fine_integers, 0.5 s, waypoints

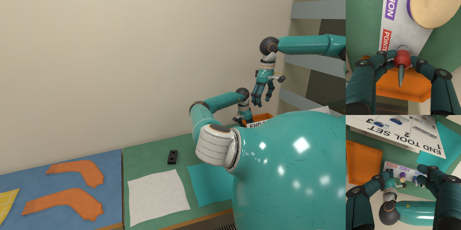R 374 -57 1134, 1 1 -100, -51 86 1, 52, tips 0 -35 145, 12 35 147, -12 34 146. L 540 -65 878, 4 -18 -98, 91 41 -4, 24, tips 0 21 145, 12 -20 147, -12 -22 147. Base. Camera -438 358 1535, 89 -1 -46, -7 -99 -10
37371,-5694,113422,-8366,30199,154,5250,0,-3510,14506,1152,3453,14652,-1151,3446,14649,53981,-6472,87801,16226,25283,-1931,2442,0,2069,14517,1152,-1988,14663,-1152,-2177,14675,0,0,0

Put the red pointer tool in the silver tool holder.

37337,-5677,113409,-8367,30199,154,5296,0,-3538,14510,1152,3497,14660,-1151,3396,14676,53981,-6472,85801,16225,25277,-1930,979,0,-111,13607,1152,-344,14054,-1151,-530,14086,26,72,-6
